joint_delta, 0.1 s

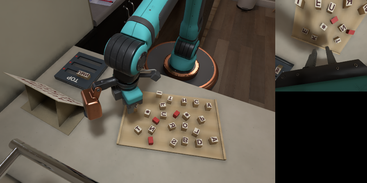R joints 21 13 94 0 73 33, 726 -263 864, 0 -1 -100, 81 58 -1, 30. Camera 1045 -190 1363, -61 -8 -79, -15 99 2

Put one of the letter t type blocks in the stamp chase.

R460529476507494392500
